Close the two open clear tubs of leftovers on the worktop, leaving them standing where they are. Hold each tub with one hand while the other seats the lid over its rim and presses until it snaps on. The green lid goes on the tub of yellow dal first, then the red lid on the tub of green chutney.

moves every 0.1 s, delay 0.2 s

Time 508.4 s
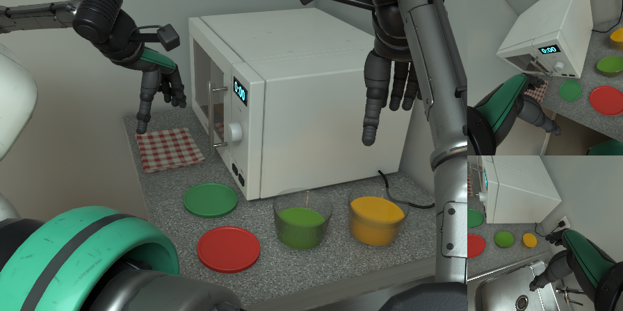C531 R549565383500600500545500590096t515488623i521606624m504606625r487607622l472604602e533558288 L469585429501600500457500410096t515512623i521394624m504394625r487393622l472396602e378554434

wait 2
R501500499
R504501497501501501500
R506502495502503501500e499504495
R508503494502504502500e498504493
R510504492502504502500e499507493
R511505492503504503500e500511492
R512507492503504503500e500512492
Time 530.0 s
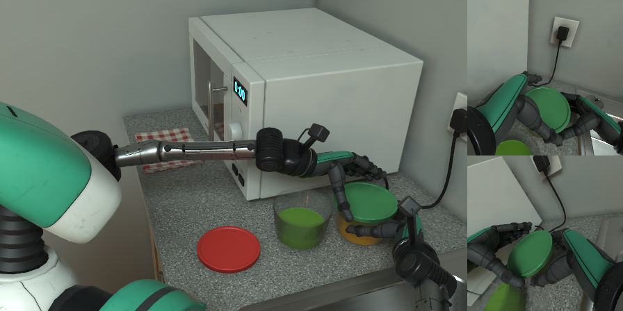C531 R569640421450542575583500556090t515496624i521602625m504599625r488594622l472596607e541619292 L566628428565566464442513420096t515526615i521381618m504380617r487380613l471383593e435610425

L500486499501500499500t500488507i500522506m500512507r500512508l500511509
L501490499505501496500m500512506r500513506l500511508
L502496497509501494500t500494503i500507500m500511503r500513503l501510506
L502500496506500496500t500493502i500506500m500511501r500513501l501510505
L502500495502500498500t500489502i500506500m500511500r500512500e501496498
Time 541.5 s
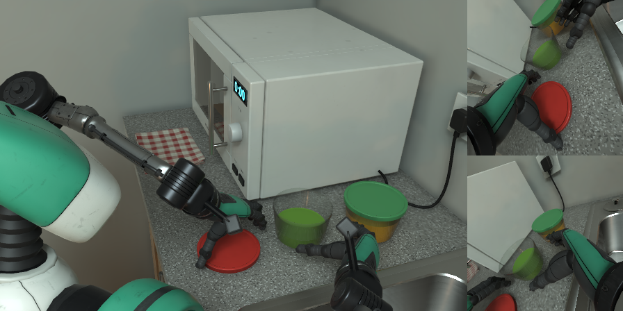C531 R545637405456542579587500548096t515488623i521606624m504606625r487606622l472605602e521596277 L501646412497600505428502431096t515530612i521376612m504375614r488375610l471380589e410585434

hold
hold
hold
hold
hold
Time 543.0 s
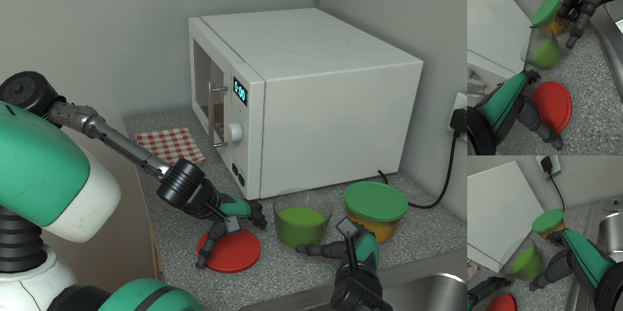C531 R545637405456542579587500548096t515488623i521606624m504606625r487606622l472605602e521596277 L501646412497600505428502431096t515530612i521376612m504375614r488375610l471380589e410585434

hold
hold
hold
hold
L499500500
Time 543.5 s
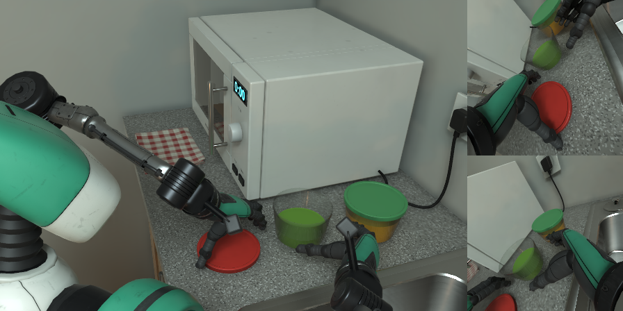C531 R545637405456542579587500548096t515488623i521606624m504606625r487606622l472605602e521596277 L501646412497600505428502431096t515530612i521376612m504375614r488375610l471380589e410585434

L499501499499500499500
L499501499498500499500
L499501499
L499501499
L500501499
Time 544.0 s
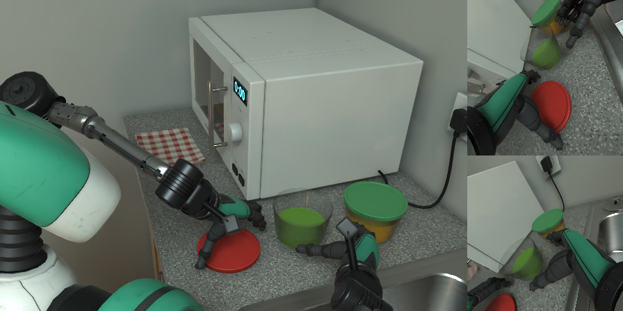C531 R545637405456542579587500548096t515488623i521606624m504606625r487606622l472605602e521596277 L501647411498600504428501431096t515530612i521376612m504375614r488375610l471380589e410586435

hold
L500501500t500499501i500502501m500502501r500502501l500501501
Lt500493504i500507505m500507505r500507505l501506506
Lt500488507i500512508m500512508r500512509l501511509
Li500510507m500510507r500510507
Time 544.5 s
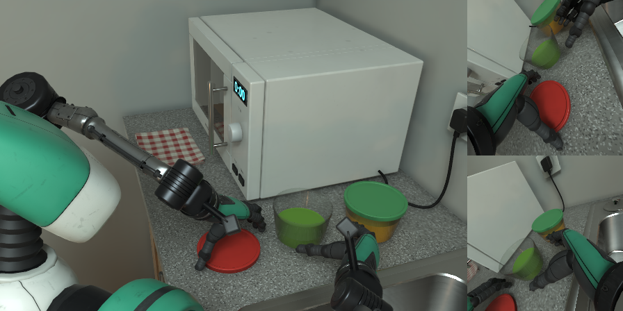C531 R545637405456542579587500548096t515488623i521606624m504606625r487606622l472605602e521596277 L501647411498600503428501431096t515530612i521377613m504376614r488375610l471380589e410586435

Li500505503m500505503l500505504
Lt500500501i500499500m500501500r500504502l500503502
L500501500500500500500t500505497i500501500m500501500
hold
Lt500498499i500506502m500505502r500499499l500498499
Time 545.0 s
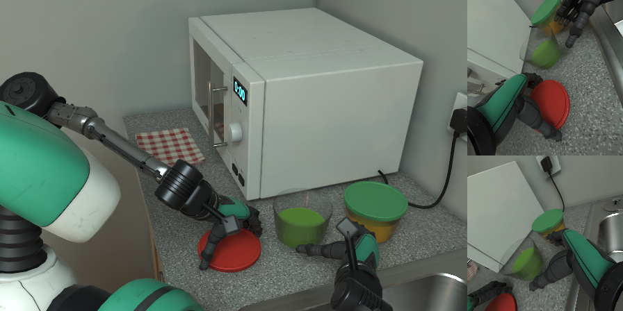C531 R545637405456542579587500548096t515488623i521606624m504606625r487606622l472605602e521596277 L501647411499600504428502431096t515520619i521386620m504384621r488388619l472391599e410586435

Li500505502
Lt500497501
L499501499m500505502r500506503l500505504
Li500504502
hold
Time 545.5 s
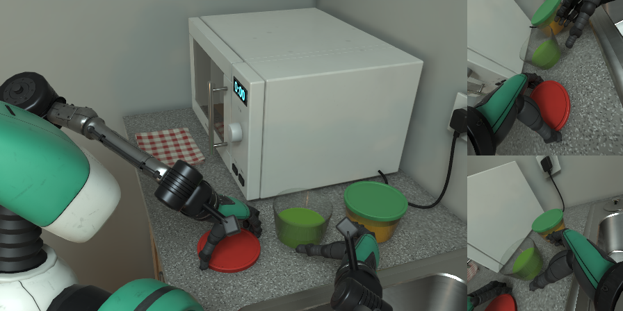C531 R545637405456542579587500548096t515488623i521606624m504606625r487606622l472605602e521596277 L501647411499600504428502431096t515521617i521389621m504386621r488388618l472390598e410586435

Lm500506502r500499500l500502501
hold
Lt499499501m500505502r500501500
R496501506 L499496500
R491502516 L499488500
